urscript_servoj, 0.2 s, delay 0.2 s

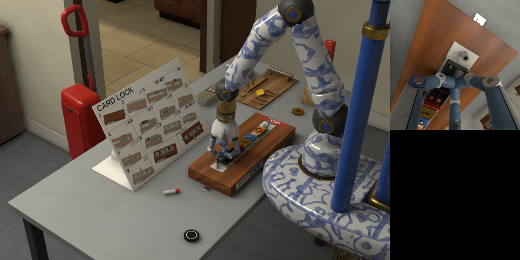R joints -6 19 13 135 -10 27 27, 366 97 64, 1 0 -100, 100 0 1, 0, tips 0 -7 133, 5 4 133, -7 4 133. Torso joints 580. Base. Camera -417 1313 1151, 49 -66 -56, -80 -60 0
servoj([-0.1017, 0.3321, 0.2266, 2.3506, -0.1686, 0.4677, 0.4662])
rq_move(255)
set_thumb([0.000, -0.007, 0.133])
set_index([0.005, 0.004, 0.133])
set_middle([-0.007, 0.004, 0.133])
set_torso([0.580])
set_base([0.000, 0.000, 0.0000])

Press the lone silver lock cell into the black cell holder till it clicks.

servoj([-0.0959, 0.3139, 0.2331, 2.3521, -0.1595, 0.4841, 0.4589])
set_thumb([0.000, -0.005, 0.129])
set_index([0.001, 0.001, 0.128])
set_middle([-0.002, 0.001, 0.127])
